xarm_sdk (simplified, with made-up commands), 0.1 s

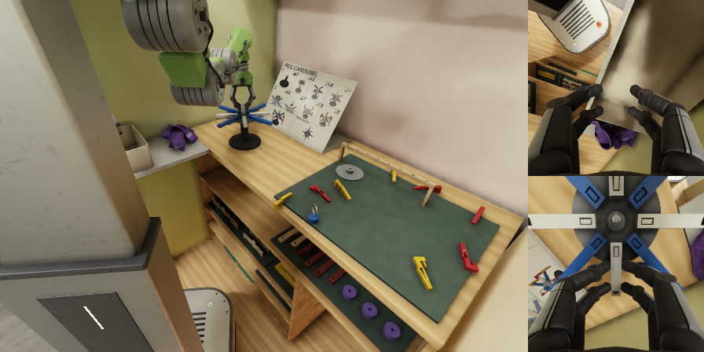R 634 -315 139, -2 0 -100, -6 100 0, 13, tips 18 -14 146, 18 15 146, -18 14 146, -18 -15 146. L 365 140 156, 10 -6 -99, 56 83 0, 38, tips 18 27 147, 18 -27 147, -18 -27 147, -18 27 147. Base. Camera -445 -316 558, 80 -7 -60, -8 -100 0
right.set_servo_cartesian([634.1, -314.6, 139.2, 179.7, -1.1, -176.6])
right.set_gripper_position(90)
right.move_thumb(18.4, -14.1, 145.7)
right.move_index(18.4, 15.3, 145.8)
right.move_middle(-18.4, 14.1, 145.7)
right.move_ring(-18.4, -15.3, 146.1)
left.set_servo_cartesian([365.2, 140.3, 155.6, 179.8, 6.5, 146.3])
left.set_gripper_position(255)
left.move_thumb(18.4, 27.0, 146.8)
left.move_index(18.4, -26.8, 146.7)
left.move_middle(-18.4, -26.8, 146.7)
left.move_ring(-18.4, 26.8, 146.7)
base.move(0.0, 0.0, 0.0)

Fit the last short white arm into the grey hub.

right.set_servo_cartesian([634.0, -315.2, 148.2, 179.7, -1.1, -176.6])
right.set_gripper_position(143)
right.move_thumb(18.4, -20.1, 145.7)
right.move_index(18.4, 21.3, 145.8)
right.move_middle(-18.4, 20.1, 145.7)
right.move_ring(-18.4, -21.3, 146.1)
left.set_servo_cartesian([365.1, 140.3, 155.6, 179.7, 6.5, 146.2])
left.move_thumb(18.4, 27.1, 146.8)
left.move_index(18.4, -26.8, 146.9)
left.move_middle(-18.4, -26.8, 146.9)
left.move_ring(-18.4, 26.8, 146.9)
